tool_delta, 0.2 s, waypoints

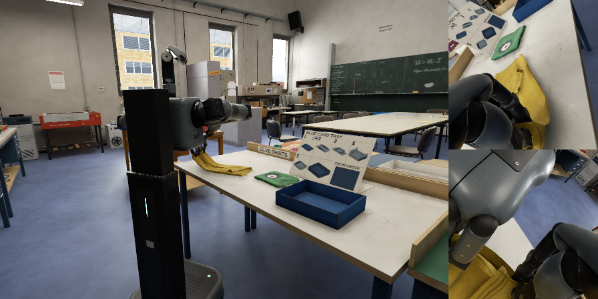R -169 387 1701, 1 100 -3, -90 2 43, 0, tips 15 35 123, 24 48 124, 6 50 125, -13 48 120. L -211 388 1601, 6 100 -2, -91 6 41, 0, tips 15 -42 123, 24 -58 124, 6 -57 125, -13 -52 121. Base. Camera 1292, -1 22 98, 100 2 0

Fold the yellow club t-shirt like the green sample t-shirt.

R500499500500500500500t507539480i498477488m500487492r500500500 L500499500t507464479i498521490m500513494r500500500 B500500500
